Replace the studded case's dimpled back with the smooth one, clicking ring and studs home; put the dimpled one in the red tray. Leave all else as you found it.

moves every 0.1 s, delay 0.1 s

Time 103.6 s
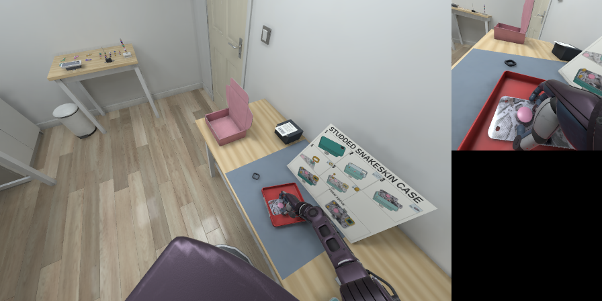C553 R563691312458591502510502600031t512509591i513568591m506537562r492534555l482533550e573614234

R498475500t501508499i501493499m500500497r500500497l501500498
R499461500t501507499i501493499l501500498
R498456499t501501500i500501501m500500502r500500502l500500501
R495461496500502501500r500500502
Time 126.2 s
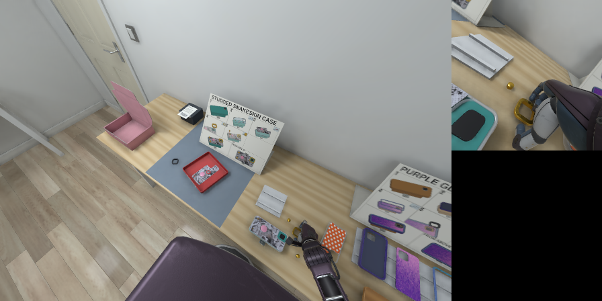C553 R575693281489599509559499580029t513511591i513568592m505537562r492533555l482533550e566620198

Rt500504500i500495500
Ri501495500
Rt500503500i501495500
Rt500499499i500499499
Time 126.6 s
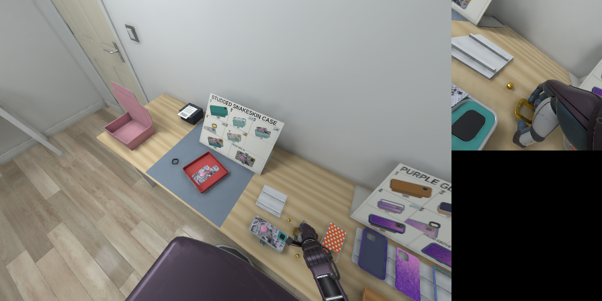C553 R575693281489599509559499580022t513515591i514563592m505537562r492533555l482533550e566620198

Rt500502499i500497499m501500498r500501499l501500499
Rt500505498i500494497m501500497r500500497l501500498
Rt500506499i501494498
Rt501507499i501493498m500500497r500500498l500500498
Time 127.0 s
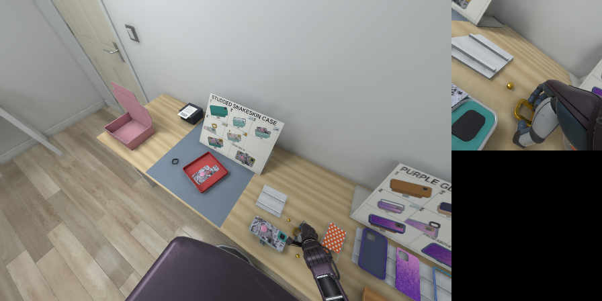C553 R575693281489599509559499580021t513515590i514561591m506537560r492534553l482533548e566620198

Rm500500497r500500498l500500498
Rt501507499i501493499r500500498
R500498501m500500497r500500498l501500498
R500495501t500507498r500500498
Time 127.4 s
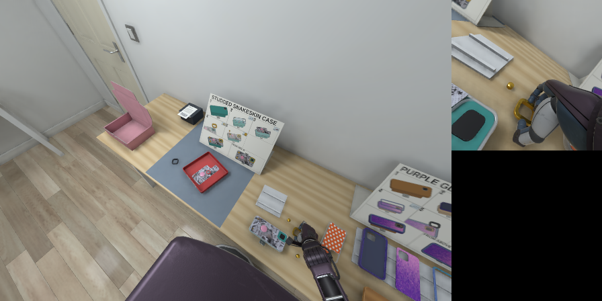C553 R575693281489599509559499580021t514516591i514561591m506537557r492533551l482533546e566620198

R499492500e506496497
R499487500i501492497m500500498r500501498l500500498
R499481501
R498475500
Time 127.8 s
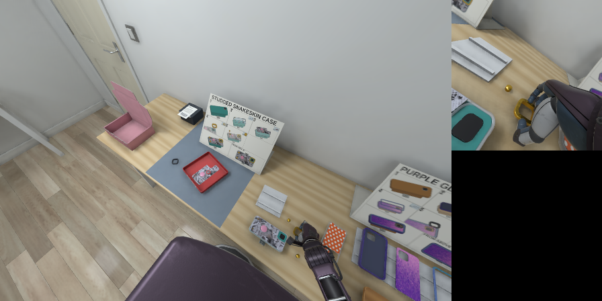C553 R575688281489599509559499580020t514516591i514561592m506537555r492534549l482534544e568618196

R495473499m500501498r500501499l500501499
R486477497500499500500
R472485494
R463493492500499500500
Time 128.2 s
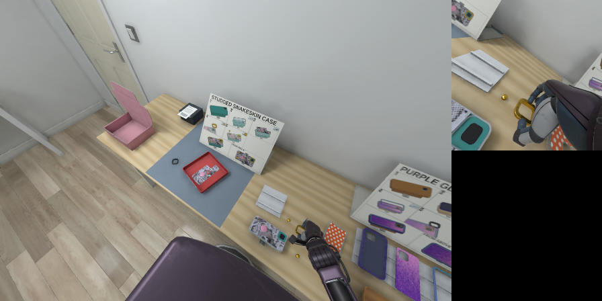C553 R571678280489599509559499581021t514516591i514561592m506538553r492535548l482534543e568617192

R460498492500498500500r499501499l500501500
R469503494
R479509496e489504498
R490509498
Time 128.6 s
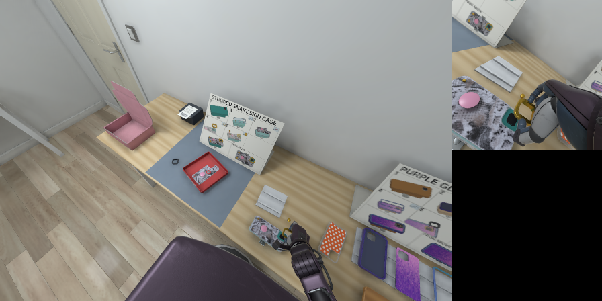C553 R557678277489599509557499582021t514516591i514561592m506538552r491536547l482535543e561619189

R496505500
hold
hold
hold
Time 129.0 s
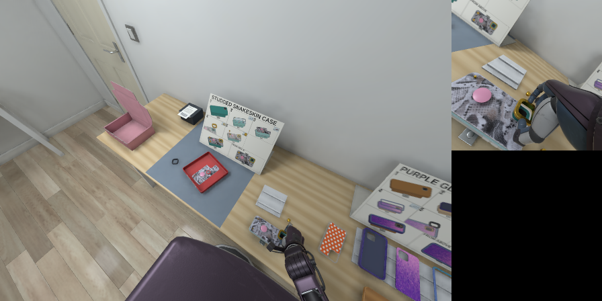C553 R555680276489599509557499582021t514516591i514561592m506538552r491536547l482535543e560619189

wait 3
R500503501
R500505501500501500500
R500505501
R499504500
